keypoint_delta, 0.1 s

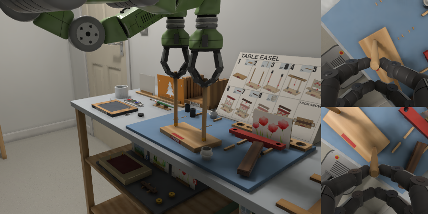R 126 156 760, 0 100 0, 98 0 -22, 8, tips 18 -12 146, 18 12 146, -18 6 143, -18 -6 144. L 49 155 897, 0 100 -1, 100 0 1, 9, tips 19 13 147, 18 -12 146, -18 -5 144, -18 7 144. Base. Camera 381, -1 29 96, 100 2 0

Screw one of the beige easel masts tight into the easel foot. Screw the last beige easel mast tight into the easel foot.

R498501501508499499491499499t500512495i499484493m500491496r500509495 L498501501490500497508499502t500489496i501514494m500507497r500493497 B500500500
